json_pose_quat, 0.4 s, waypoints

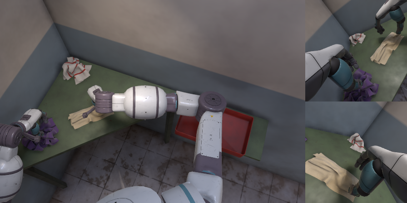R 737 -47 81, 2 0 -100, 100 9 2, 65, tips 21 15 153, 30 101 155, 6 101 154. L 693 233 135, 0 0 -100, -91 41 0, 39, tips 21 -28 154, 30 -88 155, 6 -88 155. Base. Camera 111 -87 1286, 40 -16 -90, -38 -92 0
{"right": {"position": [0.737, -0.047, 0.081], "rotation": [0.010, 0.673, 0.739, 0.007], "gripper": 0.065, "thumb": [0.021, 0.015, 0.153], "index": [0.030, 0.101, 0.155], "middle": [0.006, 0.101, 0.154]}, "left": {"position": [0.693, 0.233, 0.135], "rotation": [0.001, 0.543, -0.840, 0.001], "gripper": 0.039, "thumb": [0.021, -0.028, 0.154], "index": [0.030, -0.088, 0.155], "middle": [0.006, -0.088, 0.155]}, "base": [0.000, 0.000, 0.000]}

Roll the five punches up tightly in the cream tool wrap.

{"right": {"position": [0.735, -0.082, 0.083], "rotation": [0.002, 0.653, 0.757, 0.002], "gripper": 0.075, "thumb": [0.021, 0.010, 0.153], "index": [0.030, 0.105, 0.155], "middle": [0.006, 0.106, 0.154]}, "left": {"rotation": [0.000, 0.545, -0.839, 0.000], "index": [0.030, -0.087, 0.154]}}
